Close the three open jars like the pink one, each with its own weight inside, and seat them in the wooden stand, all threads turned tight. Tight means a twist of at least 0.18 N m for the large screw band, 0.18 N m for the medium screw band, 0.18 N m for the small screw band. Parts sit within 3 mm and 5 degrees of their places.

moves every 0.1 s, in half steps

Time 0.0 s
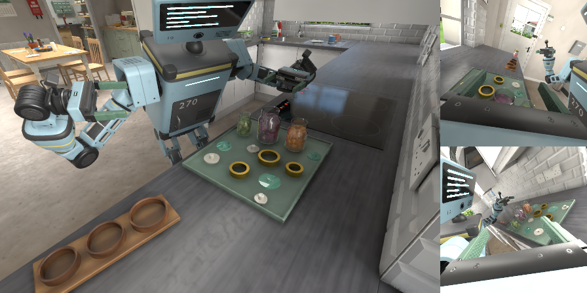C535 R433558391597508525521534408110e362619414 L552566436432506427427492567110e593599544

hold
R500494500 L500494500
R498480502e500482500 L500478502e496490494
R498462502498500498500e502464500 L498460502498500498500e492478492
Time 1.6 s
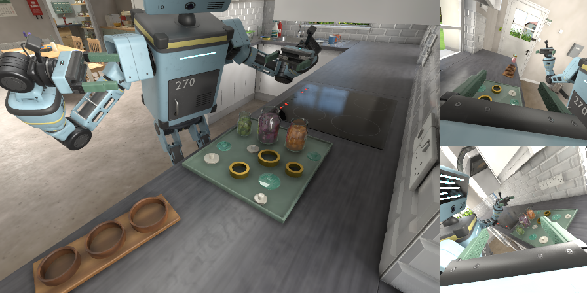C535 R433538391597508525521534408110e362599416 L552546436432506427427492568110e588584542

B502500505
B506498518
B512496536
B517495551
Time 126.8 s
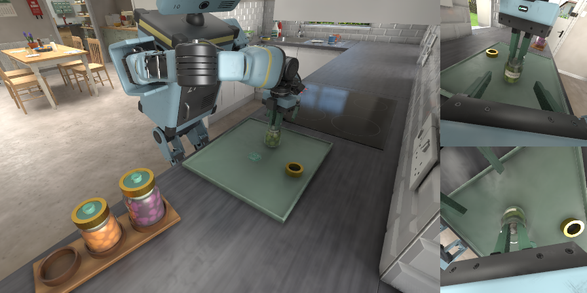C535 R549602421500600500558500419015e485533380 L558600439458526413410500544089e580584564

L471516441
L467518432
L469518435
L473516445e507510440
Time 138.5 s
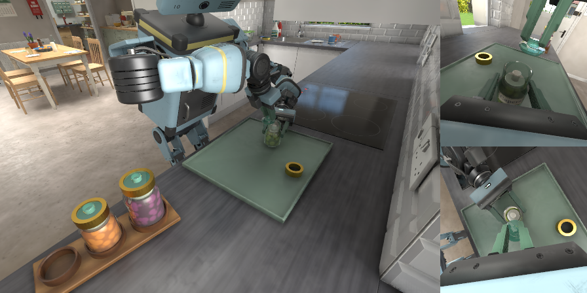C535 R543588416538589527558500419020e456534362 L548606418457526413410500544059e583589542

hold
R504502502
R515506513
R531512523
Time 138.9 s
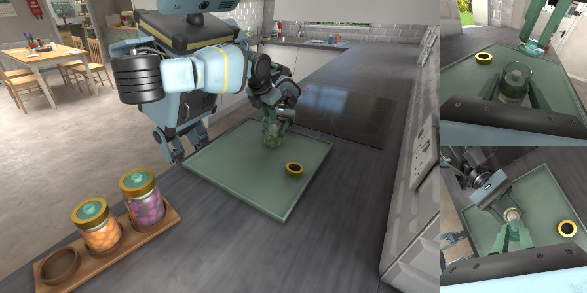C535 R544588417538589527558500419020e457535362 L548606418457526413410500544059e583589542

R537514528
R533512526
R519514515
R506518504
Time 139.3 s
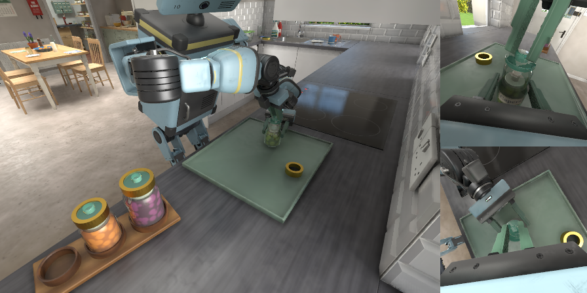C535 R551591421537589527558500419020e465536366 L548606418457525413410500544059e583589542

R500514500
R500508500
R500504500
hold
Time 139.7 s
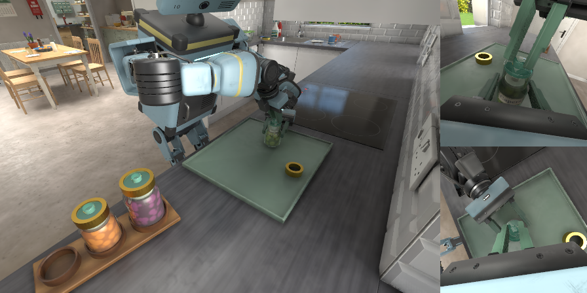C535 R551594422538589527558500419020e466537365 L548606418457525413410500544059e583589542

hold
R500502500500500500540
R500502500500500500540
R500500500500500500540
R500500500500500500530
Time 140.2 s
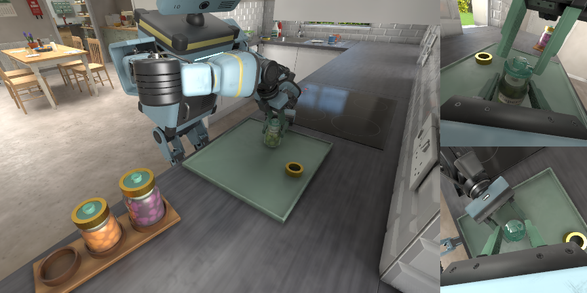C535 R551594422538589527558500419047e466537365 L548606418457526413410500544059e583589542

hold
R500500500
R500488500
R500466498
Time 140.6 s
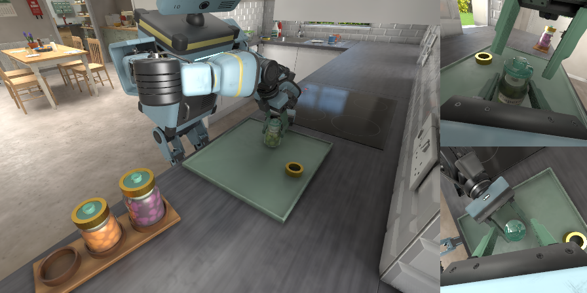C535 R551593422537589527558500419070e465537365 L548606418457526413410500544059e583589542

R503460484498494504500
R506474460494482508500e504486504
R511490440489474512500e512494507
R511498430487470513500e518500509
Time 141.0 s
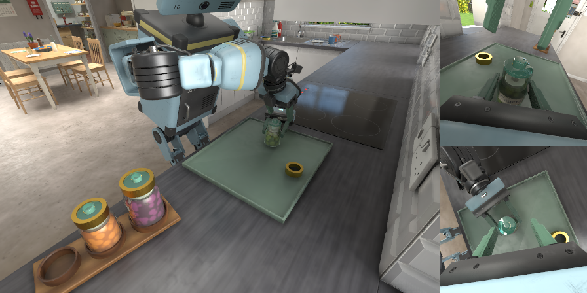C535 R552587414529592526567500426070e466534366 L548606418457525413410500544059e583589542

R511500428487470511500e518502509
R513504427485470511500
R513508427483468511500
R513514431484468509500
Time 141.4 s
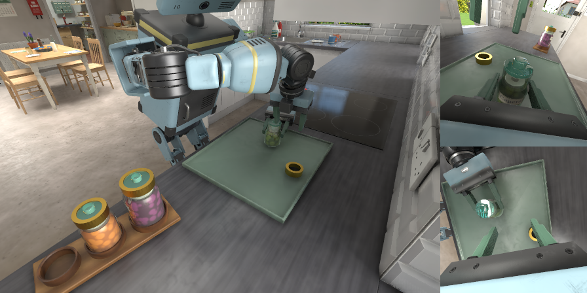C535 R555588397514597522582500443070e471535369 L548606418457526413410500544059e583589542

R511524436482470509500
R509534442482470507500
R510546448482470505500
R508556452482470505500
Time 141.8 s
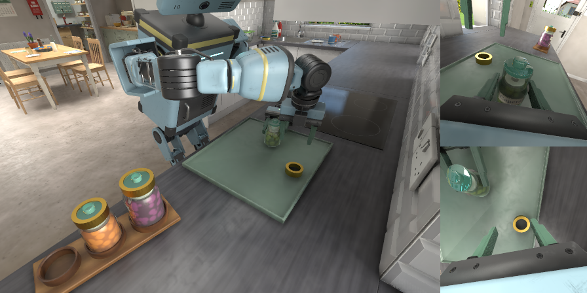C535 R557595384504599511593500464070e477538372 L548606418457526413410500544059e583589542

R508556460482472505500
R505548468484476503500
R503532478490484502500
R502514490
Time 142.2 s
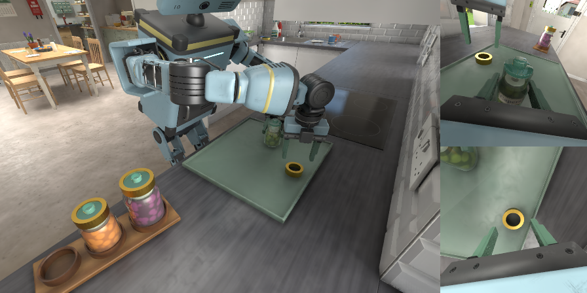C535 R558605377500600501598500481070e481542374 L548606418457526413410500544059e583589542

hold
hold
hold
hold
R498514500
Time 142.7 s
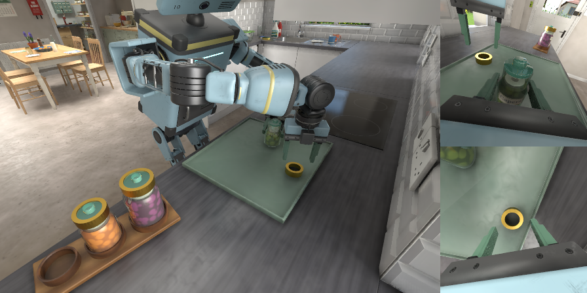C535 R558605377500600500598500482070e481542375 L548606418457526413410500544059e583589542

R496530502
R496540504
R498536504
R498530502
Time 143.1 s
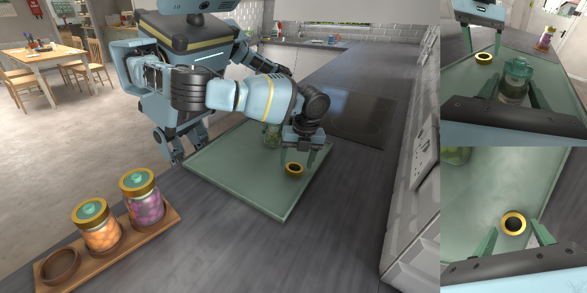C535 R557613378500600500598500482070e481546374 L548606418457526413410500544059e583589542

R500524502
hold
R500504500
hold
hold
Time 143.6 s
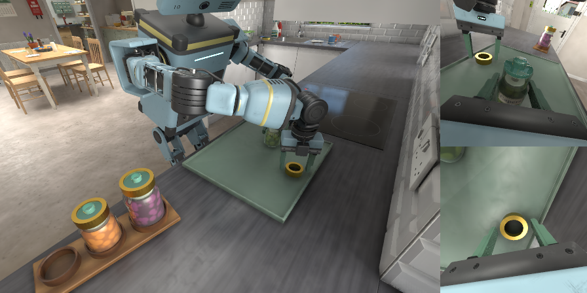C535 R557616378500600500598500482070e481547374 L548606418457526413410500544059e583589542

R500500500500500500460 L500500500500500500490
R500500500500500500460
R500500500500500500460
R500500500500500500490
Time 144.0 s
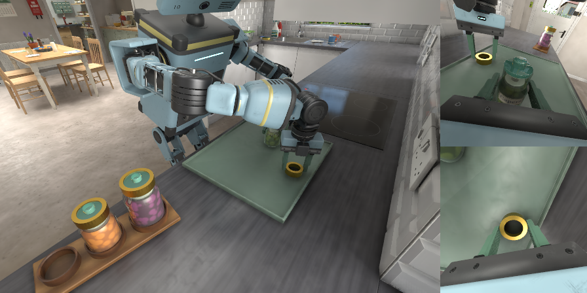C535 R557616378500600500598500482054e481547374 L548606418457525413410500544058e583589542

R500496500500500500490
R500474502500500500490
R500450506500496500500e496466500
R497432518500482500500
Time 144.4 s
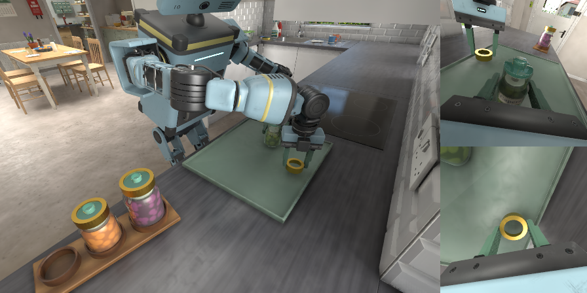C535 R557611378500600500598500483054e481544374 L548606418457525413410500544058e583589542

R495424530500468500500
R494422534500462500500
R494426538500462500500
R492440548500462500500
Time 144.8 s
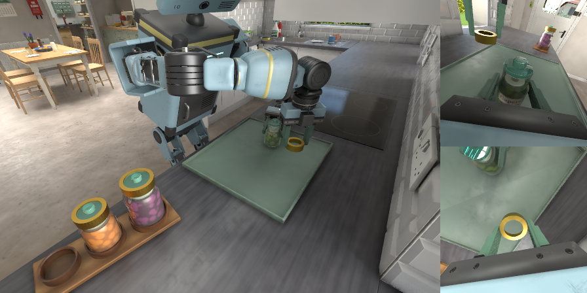C535 R556594385500600500600500509054e480535374 L548606418457525413410500544058e583589542

R489454558500462500500
R489474570500464500500
R488488580500464500500
R486498583500462500500
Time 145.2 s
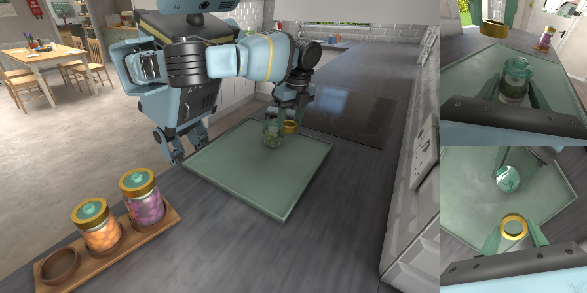C535 R554587401500600500593500537054e481531376 L548606418457525413410500544058e583589542

R486500581502464500500
R489500570502470500500e515492515
R492500552500478500500
R495500526500488500500
